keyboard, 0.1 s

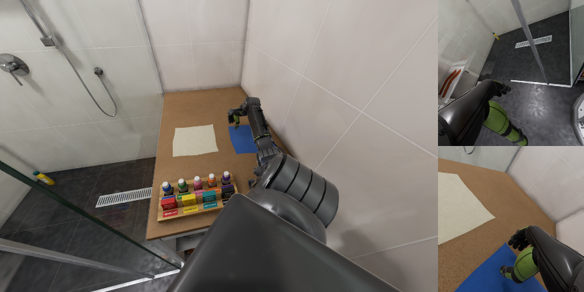R 88 536 720, -3 100 5, -45 -5 89, 48, tips 15 16 125, 21 79 125, 4 78 125, -12 80 122, -28 78 110. L -398 692 -194, 14 99 -10, 81 -17 -57, 96, tips 15 12 123, 21 -106 124, 4 -106 125, -13 -107 122, -28 -104 102. Base. Head -55 45. Camera 1416, 0 71 71, 100 0 0

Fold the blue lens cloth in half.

R> f8 w2 k1 e2 z2
